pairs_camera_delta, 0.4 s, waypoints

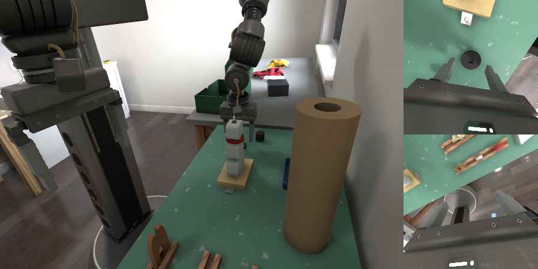R -167 34 332, 10 87 48, -57 44 -69, 110. L 129 8 762, 10 87 48, -92 -10 38, 70. Base. Camera 422, -10 -87 -48

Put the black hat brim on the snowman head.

R: position x=+0 y=+0 z=+0 | L: position x=+3 y=+20 z=+11 rotation rx=-0.4 ry=-0.2 rz=-0.6 | base forward=+0 left=+0 turn_left=+0.0
